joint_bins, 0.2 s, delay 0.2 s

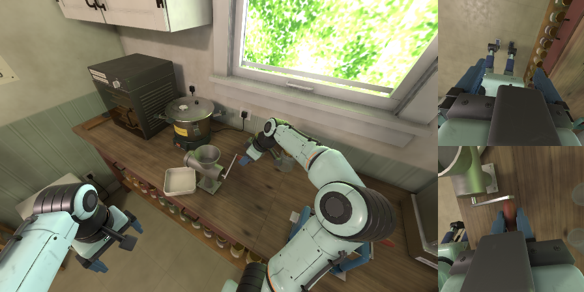R joints -5 -23 -50 100 -6 59 -53, 169 -535 186, 42 -1 -91, 0 -100 1, 24. L joints -48 22 -1 82 -19 86 49, 293 -53 227, 0 0 -100, 0 -100 0, 94. Torso joints 288. Camera 1 -71 717, 39 -62 -68, -84 -54 0

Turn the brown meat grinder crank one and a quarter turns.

136 119 147 140 124 128 141 0 128 129 128 127 128 128 128 255 128
